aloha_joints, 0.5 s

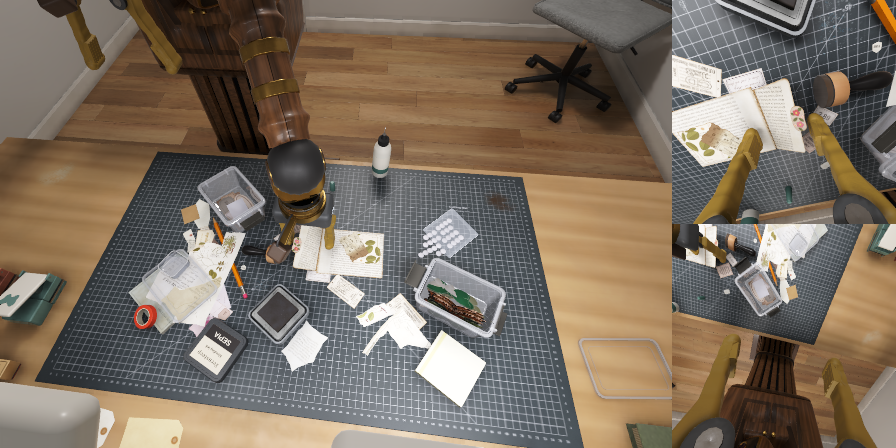R joints 120 6 82 82 120 90 -106, 429 34 286, 0 0 -100, 0 -100 0, 100. L joints 114 -9 -21 75 33 -49 -25, 541 274 28, -7 -3 -100, -1 -100 3, 58. Torso joints 299. Camera 828 370 550, -52 -8 -85, -12 99 -3
[1.997, -0.160, -0.364, 1.314, 0.569, -0.862, -0.439, 0.58, 2.101, 0.107, 1.429, 1.437, 2.087, 1.568, -1.849, 1.00, 0.299]

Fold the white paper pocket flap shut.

[2.044, -0.195, -0.413, 1.335, 0.466, -0.868, -0.359, 0.58, 2.100, 0.107, 1.429, 1.438, 2.086, 1.567, -1.849, 1.00, 0.300]
